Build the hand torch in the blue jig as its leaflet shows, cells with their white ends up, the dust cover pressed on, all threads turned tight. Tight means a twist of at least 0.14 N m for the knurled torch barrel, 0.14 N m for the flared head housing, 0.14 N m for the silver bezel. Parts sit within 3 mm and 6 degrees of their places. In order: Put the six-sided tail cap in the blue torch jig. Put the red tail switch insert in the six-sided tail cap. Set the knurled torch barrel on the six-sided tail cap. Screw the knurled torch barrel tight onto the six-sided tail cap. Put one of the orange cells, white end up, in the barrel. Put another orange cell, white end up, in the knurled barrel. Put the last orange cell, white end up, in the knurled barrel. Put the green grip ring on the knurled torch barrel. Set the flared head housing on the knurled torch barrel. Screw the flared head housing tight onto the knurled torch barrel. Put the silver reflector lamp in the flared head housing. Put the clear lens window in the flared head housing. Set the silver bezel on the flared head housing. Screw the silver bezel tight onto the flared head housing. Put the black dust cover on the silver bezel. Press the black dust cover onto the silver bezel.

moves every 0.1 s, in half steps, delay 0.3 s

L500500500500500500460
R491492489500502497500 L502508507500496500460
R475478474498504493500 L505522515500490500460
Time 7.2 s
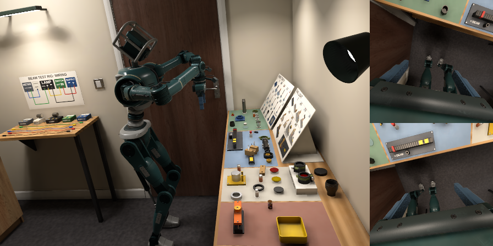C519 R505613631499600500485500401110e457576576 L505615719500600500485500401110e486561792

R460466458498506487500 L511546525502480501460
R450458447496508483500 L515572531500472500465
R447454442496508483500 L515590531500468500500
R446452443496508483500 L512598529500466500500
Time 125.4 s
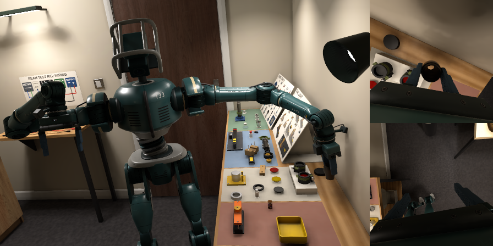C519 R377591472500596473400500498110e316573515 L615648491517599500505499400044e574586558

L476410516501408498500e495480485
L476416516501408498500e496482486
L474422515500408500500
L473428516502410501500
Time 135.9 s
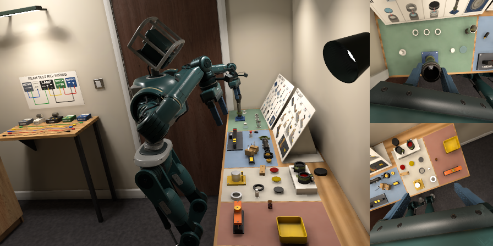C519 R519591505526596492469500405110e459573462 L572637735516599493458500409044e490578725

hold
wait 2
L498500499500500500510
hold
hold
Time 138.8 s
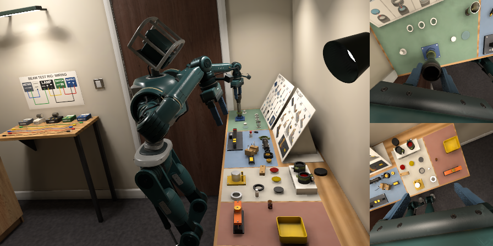C519 R520591505526596492469500405110e459573462 L571637735500600499434500425044e498576722

L500500500500604500500e501496498
L500500500500604500500
L500500500500604500500
L498500499498604499500
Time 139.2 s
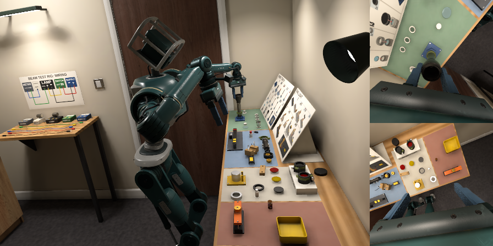C519 R520591505526596492469500405110e459573462 L571637735500600499400500492044e498577722

L498500499498604499500
L500500500500604500500
L500500500500604500500e503492497
L500500500498602499500
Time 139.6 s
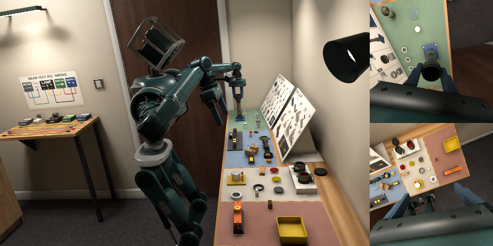C519 R520591505526596492469500405110e459573462 L571637735500600500424500565044e497576722

L500500500498602499500
L500500500497604500500
L500500500497604500500
L500500497498604499500
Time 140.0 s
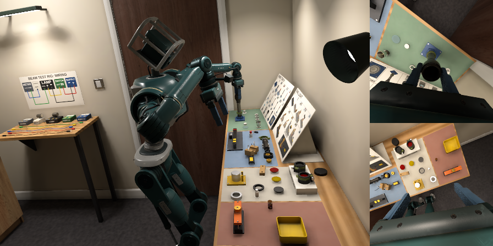C519 R520591505526596492469500405110e459573462 L571637736500600500491500600044e497576722

L500500497498604499500
L498500499499604502500
L498500499499604502500
L498500499499604502500
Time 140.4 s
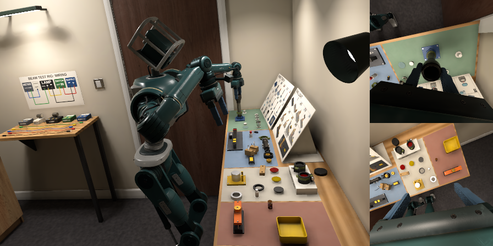C519 R520591505526596492469500405110e459573462 L572637735501600500564499577044e497576722

L498500499497604500500e504496498
L497500500499604502500
L499500502499602502500
L499500502499600502500
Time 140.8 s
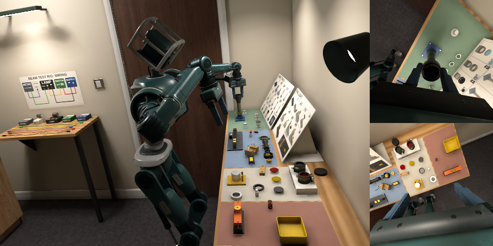C519 R520591505526596492469500405110e459573462 L572637735501600500600499509044e497577722

L500500500500586500500
L500500500500566500500
L500500500502536501500
L500500500502512501500
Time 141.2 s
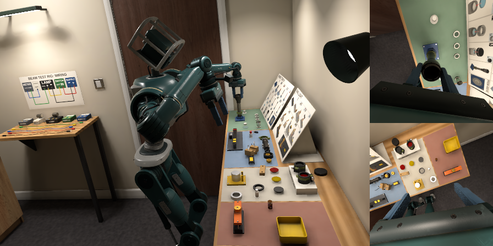C519 R520591505526596492469500405110e459573462 L572637735500600499579499438044e497577722

hold
hold
hold
hold
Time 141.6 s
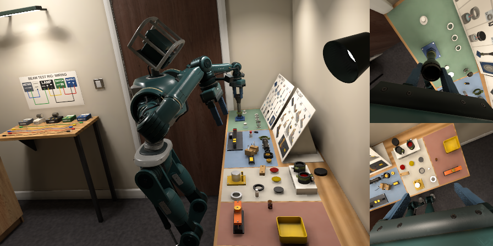C519 R520591505526596492469500405110e459573462 L572638735500600499563499422044e498577722

L499500502
hold
hold
L499500502500500500510
L499500502500500500509
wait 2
L500500500502486501500
L500500500502460501500
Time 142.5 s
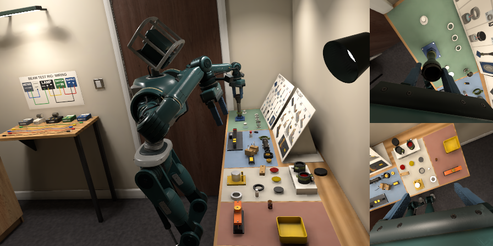C519 R520591505526596492469500405110e459573462 L571638736500600499563499422053e497577722

L500500500500432500500
L500500500500412500500e498496499
L500500500500404500500
L501500498500400500500
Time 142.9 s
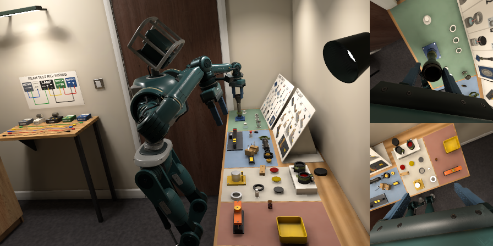C519 R520591505526596492469500405110e459573462 L571638736500600500573500431053e497577722

L500500500502398501500
L500500500502398501500
L500500500500400500500e498496499
L500500500500400500500
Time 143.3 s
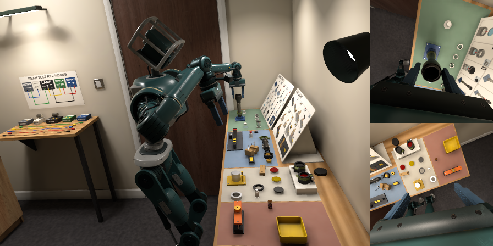C519 R520591505526596492469500405110e459573462 L571638735500600499600500495053e497577722

L500500500500398500500
L500500500500398500500
L500500500500400500500
L500500500502400501500
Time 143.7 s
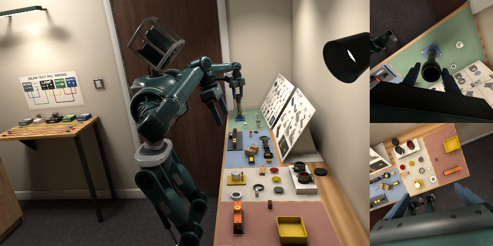C519 R520591505526596492469500405110e459573462 L571637736500600500576500565053e498576722

L500500500502398501500e500492497
L500500500500398500500
L500500500500400500500
L500500500500400500500
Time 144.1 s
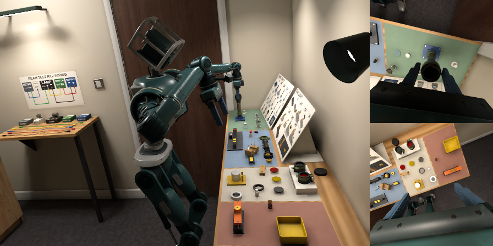C519 R520591505526596492469500405110e459573462 L571638736500600499510501600053e497577722

L500500500502400501500
L500500500500398503500
L500500500500398500500
L500500500500400500500
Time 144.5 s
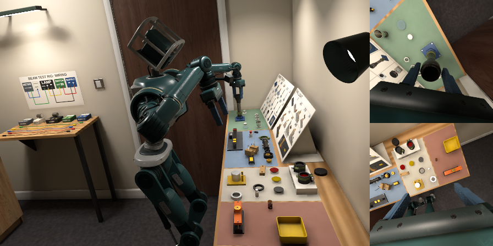C519 R520591505526596492469500405110e459573462 L571637736500600499438501579053e497576722

L500500500500400500500
L500500500502398501500e500492497
L500500500502412501500
L501498498500436500500
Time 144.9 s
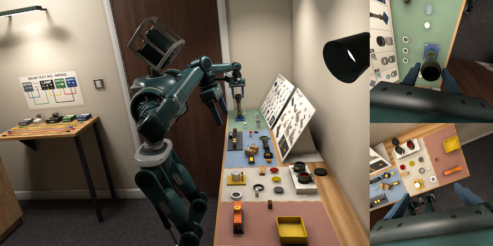C519 R520591505526596492469500405110e459573462 L571638736500600499401500514053e497577722

L500502500500462500500
L499502502
hold
L500498500500500500500
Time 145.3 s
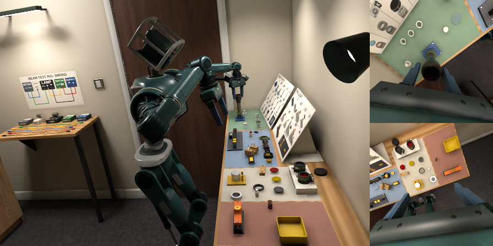C519 R520591505526596492469500405110e459573462 L572637735500600500412500452053e498576722

L500498500500500500484
L500500500
hold
hold
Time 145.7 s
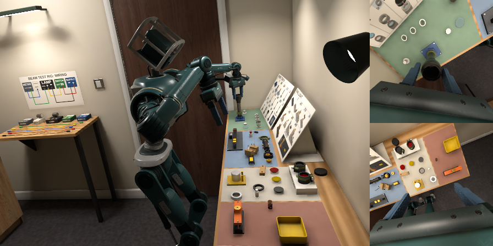C519 R520591505526596492469500405110e459573462 L571638736500600500416500446053e497576722

L500500500500514500500
L500500500500540500493
L500502500500568500504
L500502500500592500500
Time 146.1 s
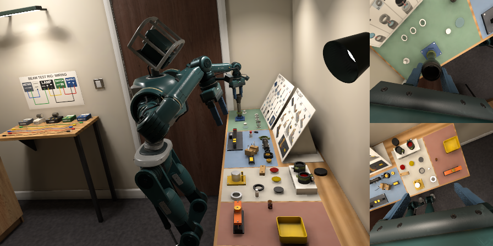C519 R520591505526596492469500405110e459573462 L571637736500600500416500446044e497576722

L500502500497606500500
L498502499497610500500
L498500499500610500500
L498500499500610500500e501494498
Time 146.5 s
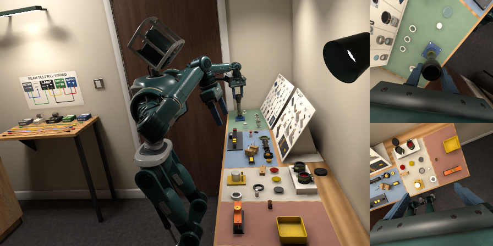C519 R520591505526596492469500405110e459573462 L571637736500600500400500491044e497576722

L498502499499608502500
L498502499499608502500
L497502500499610502500
L499502502499610502500
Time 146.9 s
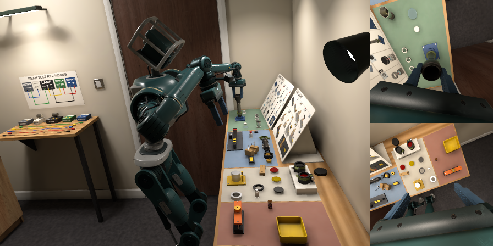C519 R520591505526596492469500405110e459573462 L572637736501600500426500567044e497576722

L499502502499610502500
L497502500499610502500
L497502500499610502500
L497502500499610502500
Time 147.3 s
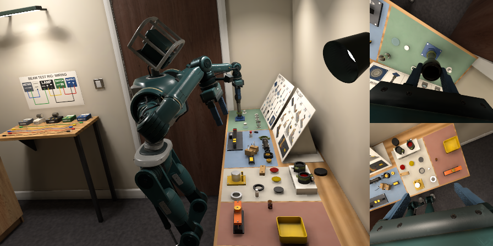C519 R520591505526596492469500405110e459573462 L572638736501600500499500600044e497576722

L500502500499608502500e503494497
L500502500499608502500
L498502499499610502500
L497502500500610500500
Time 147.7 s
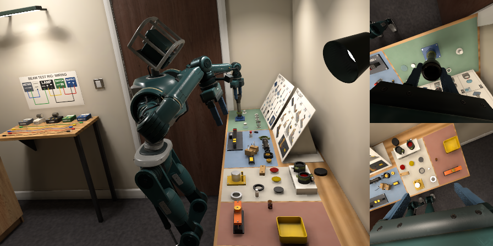C519 R520591505526596492469500405110e459573462 L572638736501600500573500568044e497577722

L497502500499610502500
L499502502499610502500
L500502500500598503500
L500502500500578503500
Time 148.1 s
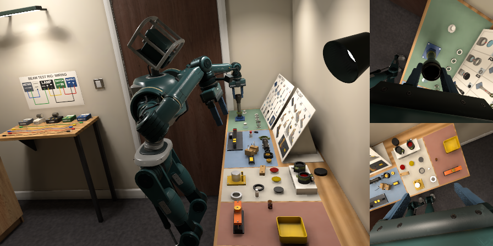C519 R520591505526596492469500405110e459573462 L571638735501600500600499493044e497577722

L497502500499552502500
hold
L499500502502506501500
L500500500
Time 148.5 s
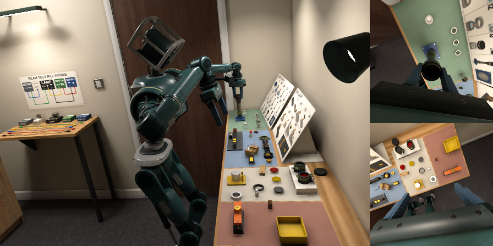C519 R520591505526596492469500405110e459573462 L572638735500600499570499429044e497577722

hold
hold
L499500502502498501510
hold
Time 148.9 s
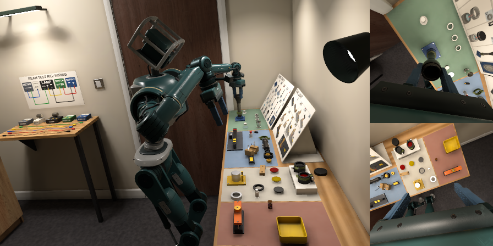C519 R520591505526596492469500405110e459573462 L571638735501600499562499422044e497577722

L500500500499500502500
hold
L501500498500486500500
L500500500502460501500
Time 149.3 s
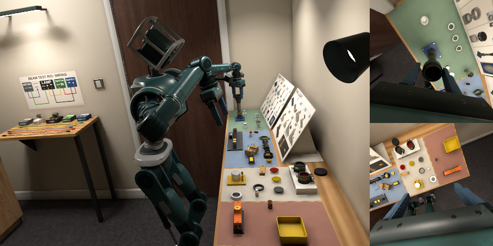C519 R520591505526596492469500405110e459573462 L571638736500600500563500422054e497577722

L500500500502434501500
L500500500500412500500
L500500500500402500500
L500500500500400500500
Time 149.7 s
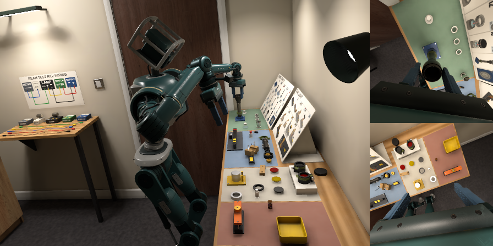C519 R520591505526596492469500405110e459573462 L571638736499600499577500436054e497577722

L500500500502400501500
L500500500502398501500
L500500500500398500500
L500500500500400500500e500494497
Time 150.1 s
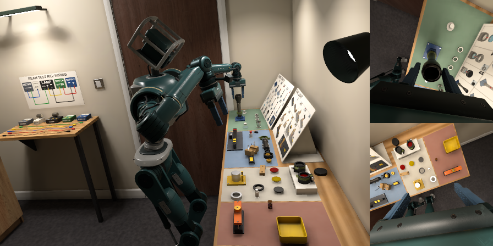C519 R520591505526596492469500405110e459573462 L571638735500600499600500504054e497578722

L500500500502400501500
L501500498502398501500
L500502500500398500500
L500500500501400498500
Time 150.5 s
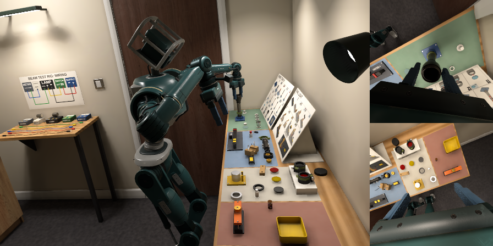C519 R520591505526596492469500405110e459573462 L571638736500600499569501572054e497577722

L500500500502400501500
L500500500500398500500
L500500500500398500500
L499500502502400501500
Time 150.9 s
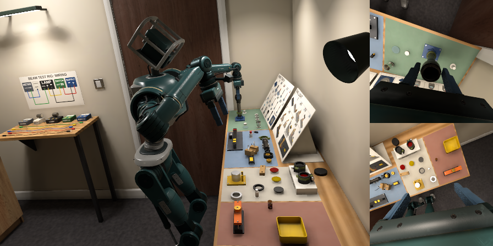C519 R520591505526596492469500405110e459573462 L571638735500600499500501600054e497577722

L500500500502400501500e503494497
L500500500500398500500
L500498500500398500500
L500500500500400500500
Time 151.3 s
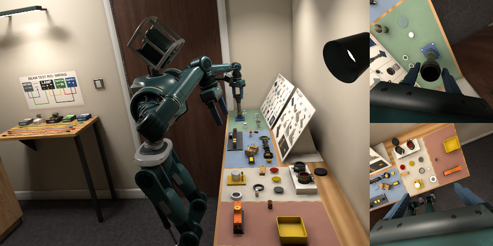C519 R520591505526596492469500405110e459573462 L571638736500600500431500572054e497578722

L500500500502400501500
L500500500502398501500
L500500500500412500500
L500500500500436500500
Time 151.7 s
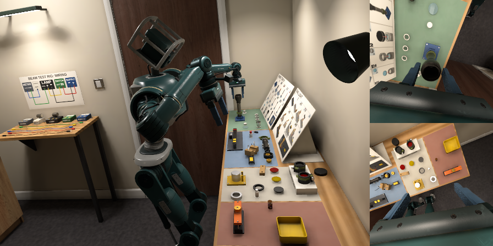C519 R520591505526596492469500405110e459573462 L571638735500600499400500505054e497577722

L500500500500462500500
hold
hold
L500500500500500500500
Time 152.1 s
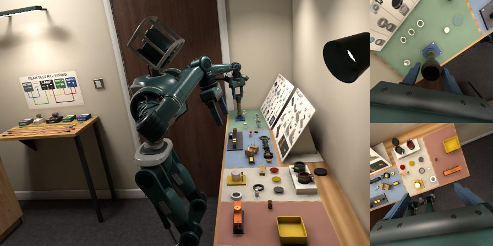C519 R520591505526596492469500405110e459573462 L571638735500600500414500449054e497578722

L500500500500500500484
hold
hold
hold
L500500500500514500500
